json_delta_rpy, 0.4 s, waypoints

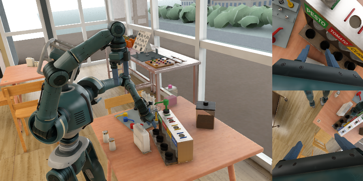R 406 -94 1466, 0 0 -100, 0 100 0, 110. L 397 360 951, 24 33 -91, 83 -56 1, 53. Base. Camera 788 -996 1804, -31 87 -38, 95 30 -8

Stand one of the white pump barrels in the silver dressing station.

{"right": {"position": {"x": -0.1, "y": 0.2, "z": 0.1}}, "left": {"position": {"x": -82.2, "y": 111.3, "z": 90.0}, "rotation": {"roll": 0.1, "pitch": 0.2, "yaw": 2.7}}, "base": {"forward": -0.2, "left": 0.0, "turn_left": 0.0}}
